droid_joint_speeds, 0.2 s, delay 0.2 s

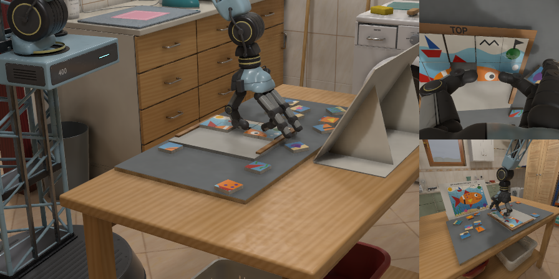R joints -11 40 -4 109 2 26 14, 708 89 39, 10 -1 -100, 99 -12 10, 41, tips 0 -35 158, 30 114 166, 0 29 160, -30 114 165. Torso joints 493. Camera 1407 -1544 667, -43 83 -35, 89 45 -3

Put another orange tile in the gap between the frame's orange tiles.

[0.02, -0.04, -0.12, -0.03, 0.09, 0.07, 0.19, 0.69, 0.000, 0.006, 0.000, 0.000, 0.014, -0.014, 0.000, 0.000, 0.000, 0.000, 0.015, -0.014, 0.000]
